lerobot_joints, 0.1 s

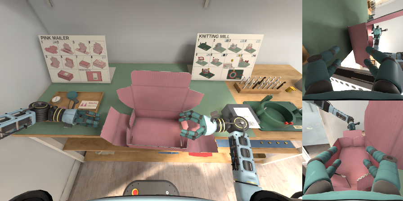R joints -9 11 15 106 -81 98 -167, 370 -141 901, 7 99 -9, 100 -8 -6, 66, tips 18 -43 132, 19 39 132, -19 35 132, -19 -38 132. L joints 54 79 -85 90 -22 65 -129, 405 267 873, 4 -91 -41, -25 -41 88, 59, tips 18 38 131, 19 -37 131, -19 -38 131, -19 37 131. Torso joints 677. Base. Head 0 51. Camera 126 2 1372, 63 0 -78, 0 -100 0
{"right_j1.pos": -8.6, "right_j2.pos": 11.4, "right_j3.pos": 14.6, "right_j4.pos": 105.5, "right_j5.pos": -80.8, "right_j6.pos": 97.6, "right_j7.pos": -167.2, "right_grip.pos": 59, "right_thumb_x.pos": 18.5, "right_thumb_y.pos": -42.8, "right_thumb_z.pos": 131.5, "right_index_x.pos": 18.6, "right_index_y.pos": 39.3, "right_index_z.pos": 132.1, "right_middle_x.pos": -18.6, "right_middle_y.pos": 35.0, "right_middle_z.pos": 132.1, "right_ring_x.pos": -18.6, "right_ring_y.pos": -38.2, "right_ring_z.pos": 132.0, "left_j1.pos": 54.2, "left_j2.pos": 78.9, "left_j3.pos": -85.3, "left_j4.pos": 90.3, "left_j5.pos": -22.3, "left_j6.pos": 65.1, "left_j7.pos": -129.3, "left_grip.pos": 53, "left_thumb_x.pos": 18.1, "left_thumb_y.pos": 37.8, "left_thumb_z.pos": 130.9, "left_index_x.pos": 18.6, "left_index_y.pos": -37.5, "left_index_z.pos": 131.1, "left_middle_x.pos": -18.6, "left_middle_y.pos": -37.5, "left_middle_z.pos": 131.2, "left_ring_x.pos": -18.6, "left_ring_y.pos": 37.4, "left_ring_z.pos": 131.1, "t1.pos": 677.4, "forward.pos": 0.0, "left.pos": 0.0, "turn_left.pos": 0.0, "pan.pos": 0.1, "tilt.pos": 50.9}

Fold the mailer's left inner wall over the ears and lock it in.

{"right_j1.pos": -8.0, "right_j2.pos": 11.2, "right_j3.pos": 14.2, "right_j4.pos": 103.7, "right_j5.pos": -80.8, "right_j6.pos": 97.9, "right_j7.pos": -170.0, "right_grip.pos": 46, "right_thumb_x.pos": 18.4, "right_thumb_y.pos": -34.9, "right_thumb_z.pos": 130.5, "right_index_x.pos": 18.6, "right_index_y.pos": 31.6, "right_index_z.pos": 130.4, "right_middle_x.pos": -18.6, "right_middle_y.pos": 30.9, "right_middle_z.pos": 130.4, "right_ring_x.pos": -18.6, "right_ring_y.pos": -31.5, "right_ring_z.pos": 130.3, "left_j1.pos": 54.2, "left_j2.pos": 78.8, "left_j3.pos": -85.3, "left_j4.pos": 90.2, "left_j5.pos": -22.4, "left_j6.pos": 65.2, "left_j7.pos": -129.1, "left_grip.pos": 53, "left_thumb_x.pos": 18.1, "left_thumb_y.pos": 38.0, "left_thumb_z.pos": 130.9, "left_index_x.pos": 18.6, "left_index_y.pos": -37.8, "left_index_z.pos": 131.1, "left_middle_x.pos": -18.6, "left_middle_y.pos": -38.4, "left_middle_z.pos": 131.3, "left_ring_x.pos": -18.6, "left_ring_y.pos": 37.3, "left_ring_z.pos": 131.4, "t1.pos": 676.9, "forward.pos": -0.1, "left.pos": 0.0, "turn_left.pos": 0.0, "pan.pos": 0.1, "tilt.pos": 50.9}
